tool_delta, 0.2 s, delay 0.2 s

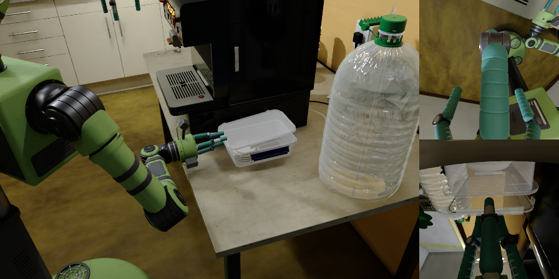R -1 665 938, 96 -7 27, -20 50 84, 21. L -286 303 1098, 0 100 0, 88 0 -48, 102. Camera 754, -4 58 81, 100 6 0

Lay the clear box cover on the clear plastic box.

R513508498499501500522 L501501501500500500500
